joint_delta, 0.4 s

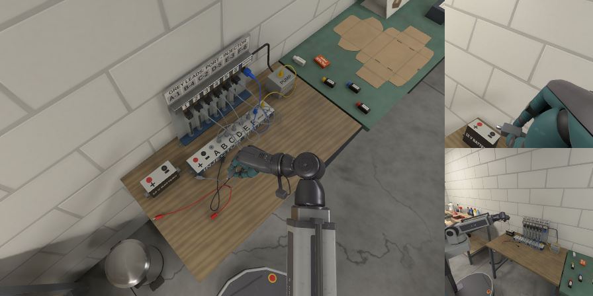R joints 34 103 12 60 -84 -50, 570 -119 1182, 18 46 -87, 84 38 38, 0, tips 16 40 122, 16 63 122, 7 32 70, -8 28 64, -17 31 56. Torso joints 696. Base. Camera 339 40 1949, 38 -20 -90, -50 -87 -2

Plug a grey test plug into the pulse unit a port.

R516615510524505493500t502520491i503480494m500500500r500500498l500500501 B500500500
